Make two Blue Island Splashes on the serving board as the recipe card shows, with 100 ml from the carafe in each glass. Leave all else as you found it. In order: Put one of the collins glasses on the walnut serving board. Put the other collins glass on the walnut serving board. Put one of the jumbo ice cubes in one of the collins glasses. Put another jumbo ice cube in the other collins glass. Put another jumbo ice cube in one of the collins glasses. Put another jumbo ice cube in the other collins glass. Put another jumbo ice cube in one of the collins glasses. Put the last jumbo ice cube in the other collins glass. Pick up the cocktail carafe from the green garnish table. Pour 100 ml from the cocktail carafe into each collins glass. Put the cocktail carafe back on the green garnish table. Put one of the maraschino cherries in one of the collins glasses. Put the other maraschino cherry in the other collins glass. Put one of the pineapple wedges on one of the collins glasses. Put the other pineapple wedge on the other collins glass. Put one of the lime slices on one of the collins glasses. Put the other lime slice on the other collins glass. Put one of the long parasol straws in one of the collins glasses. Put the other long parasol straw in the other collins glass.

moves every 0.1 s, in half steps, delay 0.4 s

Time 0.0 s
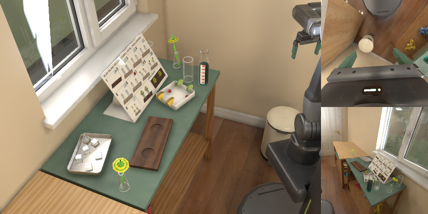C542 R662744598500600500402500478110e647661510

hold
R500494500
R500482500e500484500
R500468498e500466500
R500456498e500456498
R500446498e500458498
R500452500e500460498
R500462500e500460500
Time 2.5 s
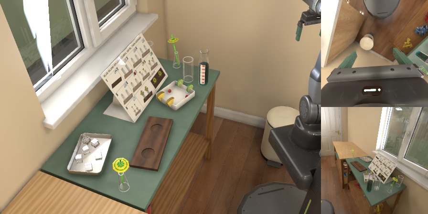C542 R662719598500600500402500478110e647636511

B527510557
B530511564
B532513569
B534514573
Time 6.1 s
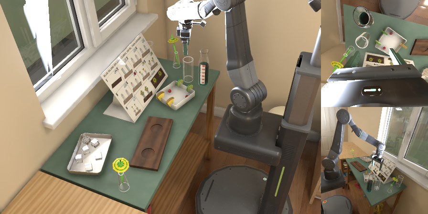C542 R520748630500600500489500401088e558643560

R501518504
R502506498
hold
hold
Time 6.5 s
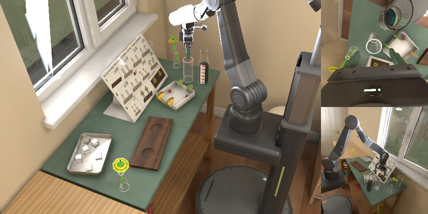C542 R523762643500600499501499400088e552650574

hold
R500500498
hold
R502506498502500500494
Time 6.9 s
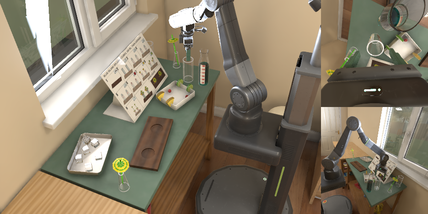C542 R523765644500600500502500400088e551651575

R501516496
R501528494
R501538494
R499544496
R500544498
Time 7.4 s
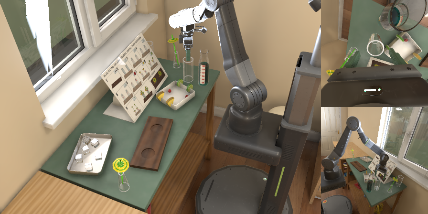C542 R523765644500600500502500400088e550651576

R502538498
R502530498
R502518498500498502500
R501508496
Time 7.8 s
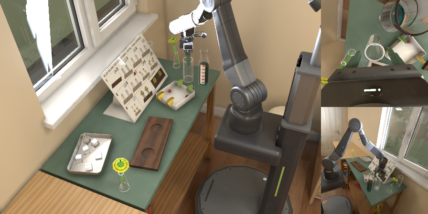C542 R523774643500600500502500400082e548653579

R502500498500500500494
R500500498
hold
hold
